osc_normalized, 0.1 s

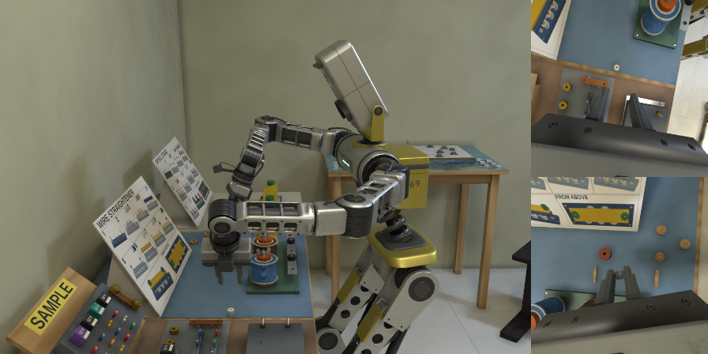R 485 -71 140, 42 4 -91, 10 -99 0, 17. L 501 380 147, -7 -41 -91, -99 17 0, 35. Base. Camera 555 1540 733, -12 -95 -28, -99 13 -2

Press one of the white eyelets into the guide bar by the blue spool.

[-0.086, 0.120, 0.033, 0.004, 0.001, 0.113, 0.83, 0.000, 0.000, 0.000, 0.000, 0.000, 0.000, 0.36, 0.000, 0.000, 0.000]
